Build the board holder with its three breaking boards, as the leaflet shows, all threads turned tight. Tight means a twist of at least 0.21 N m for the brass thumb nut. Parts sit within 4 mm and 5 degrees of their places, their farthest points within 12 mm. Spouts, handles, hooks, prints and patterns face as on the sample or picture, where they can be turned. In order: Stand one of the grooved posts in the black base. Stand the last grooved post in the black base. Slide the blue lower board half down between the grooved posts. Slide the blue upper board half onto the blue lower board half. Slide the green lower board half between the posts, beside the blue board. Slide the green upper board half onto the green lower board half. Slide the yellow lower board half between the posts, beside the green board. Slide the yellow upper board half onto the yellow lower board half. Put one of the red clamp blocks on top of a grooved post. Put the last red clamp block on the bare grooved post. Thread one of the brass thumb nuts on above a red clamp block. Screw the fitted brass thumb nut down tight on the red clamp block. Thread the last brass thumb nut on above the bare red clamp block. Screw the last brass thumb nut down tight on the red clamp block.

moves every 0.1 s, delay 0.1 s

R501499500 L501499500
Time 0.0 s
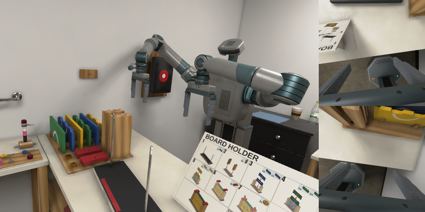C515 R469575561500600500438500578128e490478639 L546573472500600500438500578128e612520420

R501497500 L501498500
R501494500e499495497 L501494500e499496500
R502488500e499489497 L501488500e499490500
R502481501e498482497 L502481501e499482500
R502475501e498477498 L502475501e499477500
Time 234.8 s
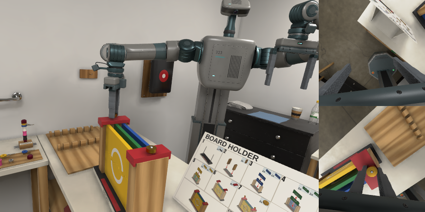C515 R451572457500600500516500599031e429504540 L620520438500600500400500508128e703467452

R502499501500541500500e500499498
hold
hold
hold
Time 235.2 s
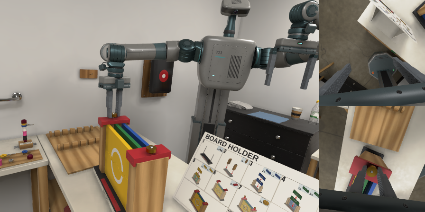C515 R451573457500600500571500570031e429504540 L620521438500600500400500508128e703468451

hold
R502499501500500500511
hold
R501498501500499500500
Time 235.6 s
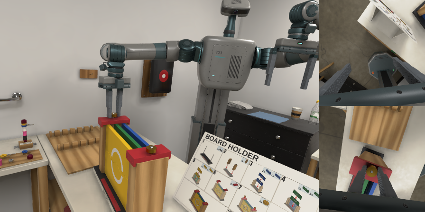C515 R451573457500600500573500569033e429504540 L620521438500600500400500508128e703468451

R500498501500483500500
R500498501500461500500
R500499501500443500500
R501499502500435500500
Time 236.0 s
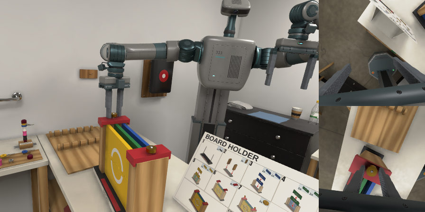C515 R451572457500600500566500575042e429504540 L620521438500600500400500508128e703467452

R501499501500432500500
R501498501500432500500
R501498501500431500500
R501499501500431500500
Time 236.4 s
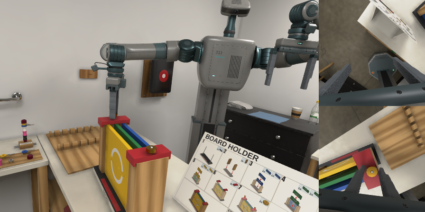C515 R451573457500600500490500599042e429504540 L620521438500600500400500508128e703467451

R501499501500431500500
R501499501500431500500
R501498501499431500500
R501498501499431500500
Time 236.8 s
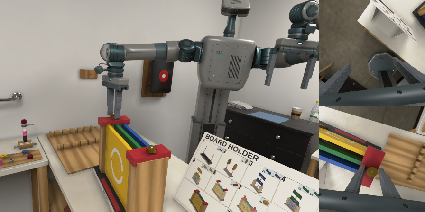C515 R451573457500600500422500563042e429504539 L620521438500600500400500508128e703467451

R501498502500431500500
R501499502500431501500
R502499501500431501500e500499498
R502499501500431500500
